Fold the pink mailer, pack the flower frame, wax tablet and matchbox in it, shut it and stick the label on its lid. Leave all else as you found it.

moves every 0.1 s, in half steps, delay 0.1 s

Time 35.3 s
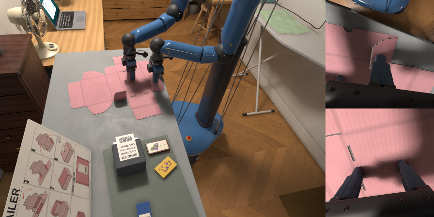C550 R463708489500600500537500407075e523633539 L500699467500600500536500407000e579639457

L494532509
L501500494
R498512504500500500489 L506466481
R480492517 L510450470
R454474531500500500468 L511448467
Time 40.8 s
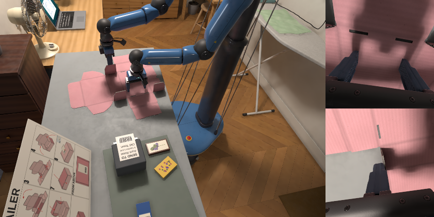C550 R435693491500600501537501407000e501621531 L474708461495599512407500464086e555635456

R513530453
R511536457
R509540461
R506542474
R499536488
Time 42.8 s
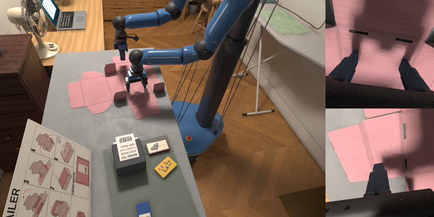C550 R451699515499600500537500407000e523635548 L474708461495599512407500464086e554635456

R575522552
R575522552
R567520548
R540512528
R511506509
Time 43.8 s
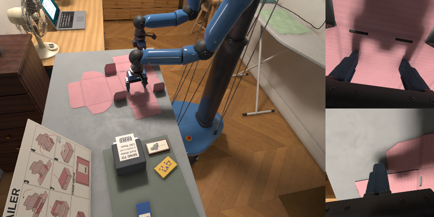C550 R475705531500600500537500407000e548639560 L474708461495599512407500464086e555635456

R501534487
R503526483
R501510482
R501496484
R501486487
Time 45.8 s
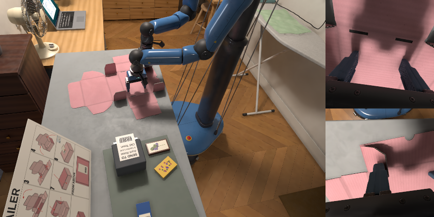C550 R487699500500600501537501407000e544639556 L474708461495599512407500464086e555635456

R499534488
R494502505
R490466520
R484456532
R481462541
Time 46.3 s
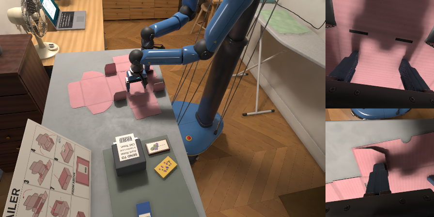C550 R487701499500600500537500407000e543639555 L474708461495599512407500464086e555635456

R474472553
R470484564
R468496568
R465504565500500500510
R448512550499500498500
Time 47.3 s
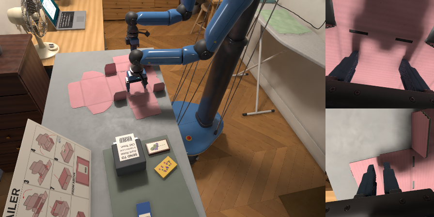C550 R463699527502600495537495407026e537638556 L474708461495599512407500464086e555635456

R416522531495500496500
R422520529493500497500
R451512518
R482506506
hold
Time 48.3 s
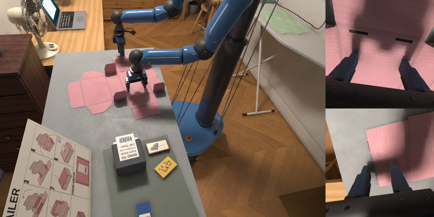C550 R444704535503599490537489408040e519634554 L474708461495599512407500464086e555635456

R501526482
R503510480
R504498485
R503486488
R504472482 L502522503
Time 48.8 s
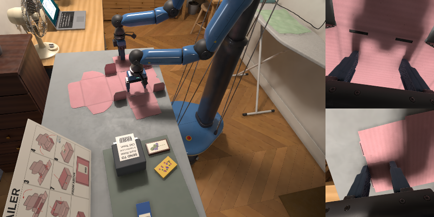C550 R445708532503600491537491407042e519634554 L474708461495599512407500464086e555635456

R507462475
R511458467
R515464459
R518476453
R518486450495500496481
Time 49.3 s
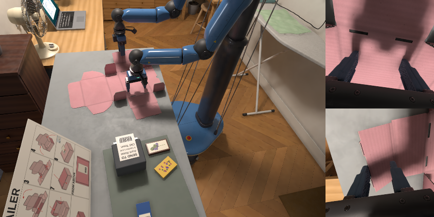C550 R446697528502600492537492407043e521635553 L474708461495599512407500464086e555635456

R516500454
R511516465492500496460
R504534485483500493460
R497550500475498489500
R497546500
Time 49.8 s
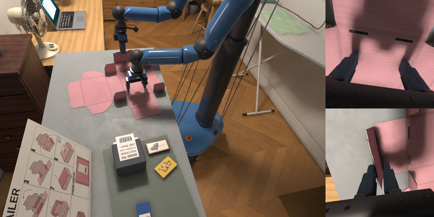C550 R449691521503599489536489407011e522634551 L474708461495599512407499464085e554635456

R500532493 L501524502
R505508484502500499500
R508482474506500501500
R512460462508500504500
R514448455508500504500
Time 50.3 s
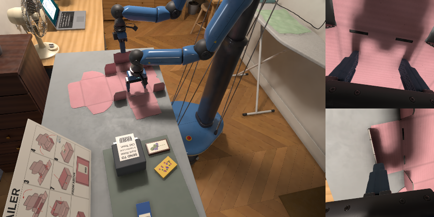C550 R450689519506599485537483408000e522635552 L474708461495599512407500464085e555635456

R518456450510500503500
R516466447510500503500
R514480448507500503500
R512490455506500501516
R506496471
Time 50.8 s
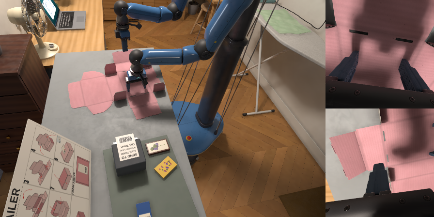C550 R455678506502600493537493407000e523634547 L474708461495599512407500464085e555635456

hold
hold
hold
hold
R496502505500500500538
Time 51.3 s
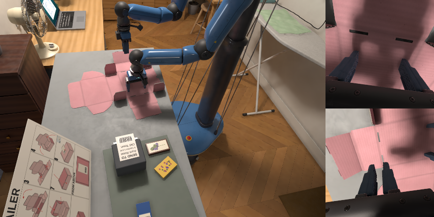C550 R457677502502600494537494407016e522634545 L474708461495599512407500464085e555635456

R502496540495500506500
R513490572491500511513
R546494563497500512500
R579502537503500510477
R592508525507502510500 L503526500
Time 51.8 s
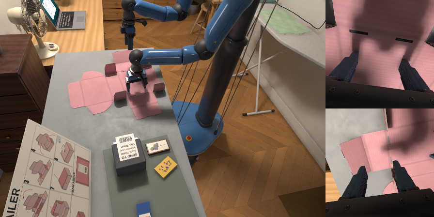C550 R462675514495599490538493408054e534638553 L474708461495599512407500464085e555635456

R591514520507502507462 L503528500
R588534513507500500500
R582556507509500491476
R572572504507500485500
R559580497505500484495
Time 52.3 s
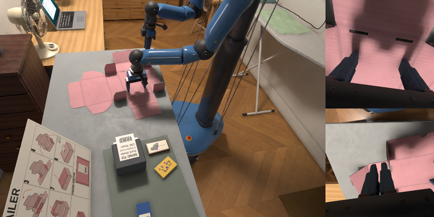C550 R488682519491600497537501407002e557638566 L474708461495599512407500464085e554635456

R530588483503500488500
R501588474
R491554481
R493516493
hold
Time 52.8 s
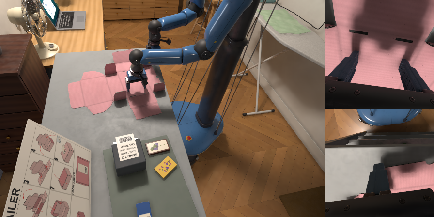C550 R496703516500600500537500407000e557638567 L474708461495599512407500464085e555635456

hold
R496502498
R495500496
R492492496
R488484494
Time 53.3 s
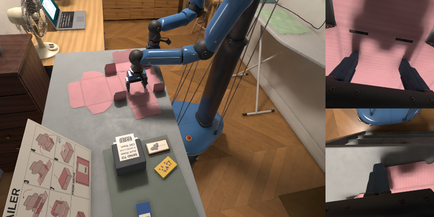C550 R496702516499600500537500407000e557638567 L474708461495599512407500464085e555635456

R485482493
R484482495
R483482493
R479482491
R472480488
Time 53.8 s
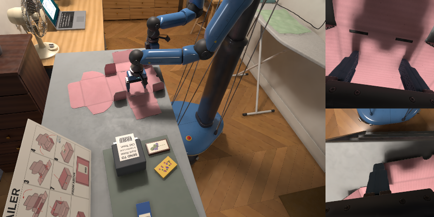C550 R494697515500600500537500407000e555638566 L474708461495599512407500464085e554635456

R468478486
R464478484
R454480481
R448482479
R442488478
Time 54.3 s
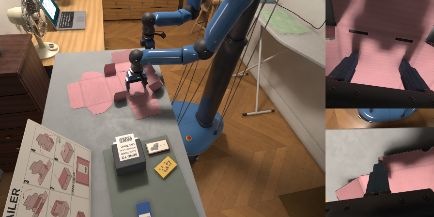C550 R487690512500600500537500407000e550639561 L474708461495599512407500463086e554635456

R439498477
R438506476
R442514478
R448516483500500500510
R460490502499500498508
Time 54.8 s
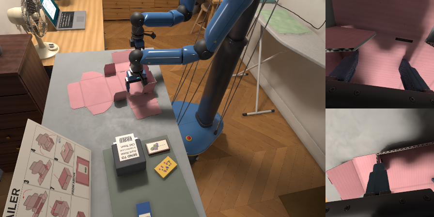C550 R472689506500600500537500407000e538638553 L474708461495599512407500463086e554635456

R465464523499500498518
R456474545496500498500
R442494557493500497526
R436504561492500496500
R436506561493500497528
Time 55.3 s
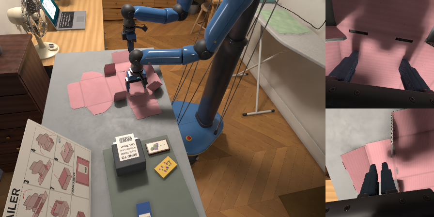C550 R460685517502600495537495407019e532637552 L474708461495599512407500463086e554635456

R439514559493500497500
R442526557
R449546549499500498500
R459558539
R476540522
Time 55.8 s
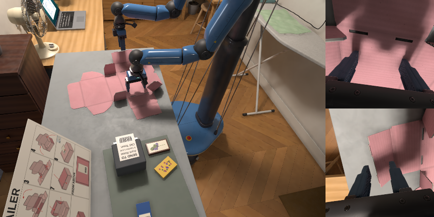C550 R446692533504599490537489408040e522635554 L474708461495599512407500463086e555635456

R489514505
hold
hold
R496504498500500500500
R496506495
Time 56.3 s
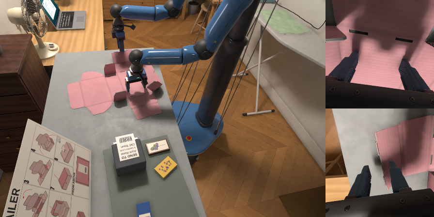C550 R444695535504599490537490407040e520634555 L474708461495599512407500463086e554635456

R499522478500498500500
R501534460500496500500
R505514456
R509486459
R512476459
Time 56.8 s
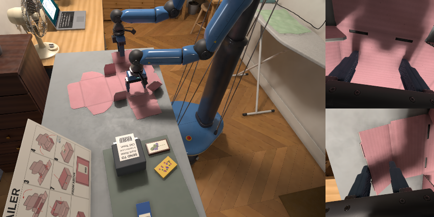C550 R445698527504599491538490408040e520634553 L474708461495599512407500463086e555635456

R513480461499500498484
R509490469
R504502478499500498476
R496516495489500495500
R490524510480500492500
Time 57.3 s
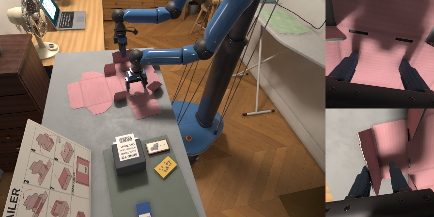C550 R449695519504599489538488408036e521634551 L474708461495599512407500463086e554635456

R491518511485500493500
hold
hold
R496508495500500500484
hold
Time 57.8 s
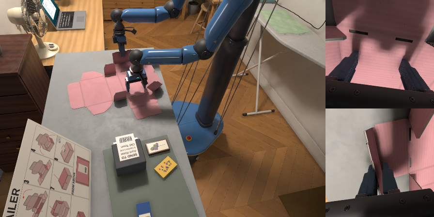C550 R448697521507598480538479410009e520634553 L474708461495599512407500463086e554635456

hold
hold
R498508494
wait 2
R498496494502500499500 L504526502
R500484490 L504524502
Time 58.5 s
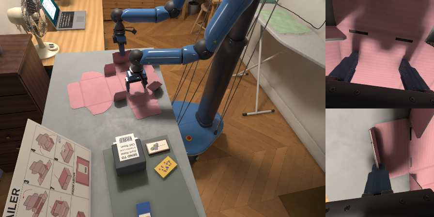C550 R448697522507598481538480410002e520634553 L474708461495599512407500463086e554635456

R503464483504500499500
R507448473506500501500
R513444461506500501500
R515448449506500501500
R519458441504500499500
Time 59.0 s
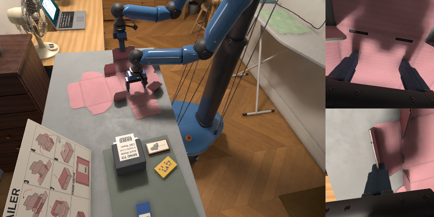C550 R449686518504599488538488408002e522635551 L474708461495599512407500463086e555635456

R521470438504500499500
R520484439504500499500
R517496448502500499514
R508504467
R502508486499500498500
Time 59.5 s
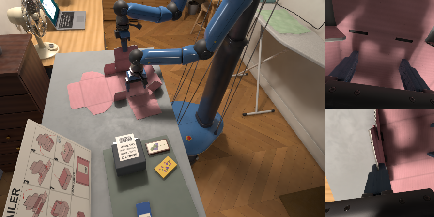C550 R455676504501600495538495408002e522634545 L474708461495599512407500463086e554635456

hold
hold
hold
R488500501497500500538
R458494521494500505500
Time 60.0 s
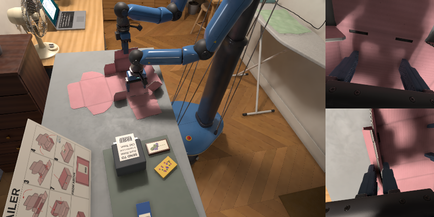C550 R456677502502600495538494408016e522634545 L474708461495599512407500463086e555635456

R424488535491500511512
R410492509497500512500
R409502470504502512475 L504528502
R411508449507502513500
R417514444505500511476
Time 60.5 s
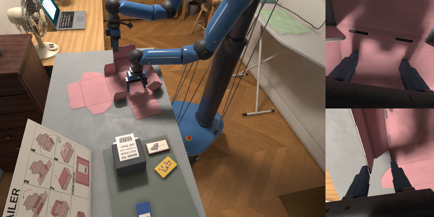C550 R438675504493599491538494408039e512630543 L474708461495599512407500463086e554635456

R426532442505500506500
R437550444504500505485
R452558448
R465558456
R481564467
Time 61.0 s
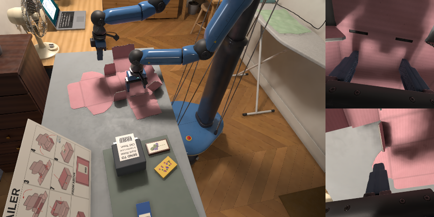C550 R420685489487599495539500408000e496617531 L474708461495599512407500463086e554635456

R500576480
R513574491
R509544496
hold
R497506500
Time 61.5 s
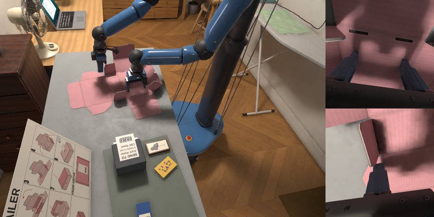C550 R420701485487599495538500408000e488607524 L474708461495599512407500463086e554635456

hold
R499502498
R503492500
R506486505
R506486505
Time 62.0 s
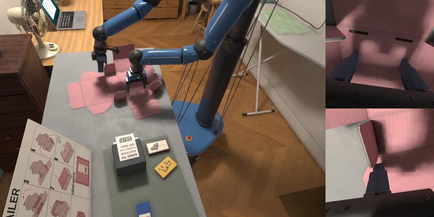C550 R421700485487599495538500408000e491610526 L474708461495599512407500463086e554635456

R507486503
R510486503
R512486506
R517484507
R524482510
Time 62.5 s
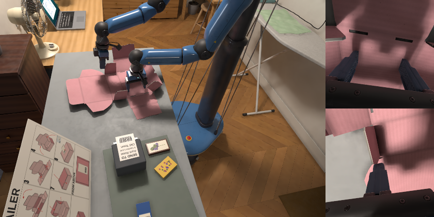C550 R424695487486599494538500408000e498618530 L474708461495599512407500463086e554635456

R531486512498500501500
R536488516498502504500
R546490519497502507500
R552496521495500511500
R557506518495500511500
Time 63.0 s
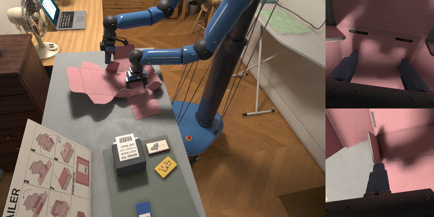C550 R432688490480598492538500407000e511628537 L474708461495599512407500463086e554635456

R559516509497500510500
R557526500497500507500
R558534498
R551538502500498500500
R539536506
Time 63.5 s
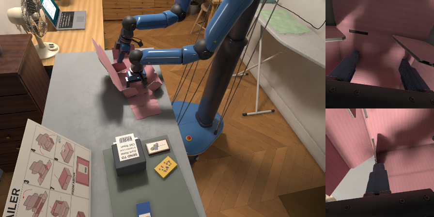C550 R449689493471595489538500407000e529636546 L474708461495599512407500463086e554635456

R521528502
R504520495
R502520496
hold
hold
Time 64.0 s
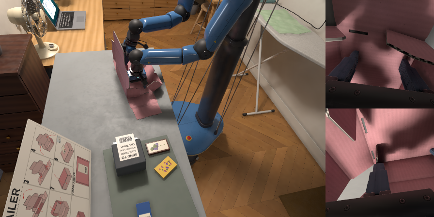C550 R454692493469594488538501408000e534637549 L474708461495599512407500463086e554635456

L508486501499500498496
L513444501495500496485
L510410497489498498500
L521406495485498496480
L546424492486498495500
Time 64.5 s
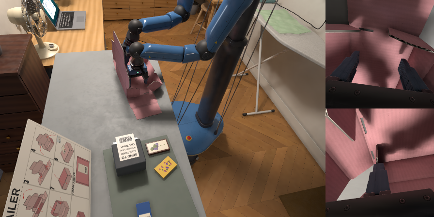C550 R454692493470595488538501408000e535637549 L476697461497600508407500463075e557636457

L567446491491498494500
L584468486495498496500
L587490484
L568528481
L538556480
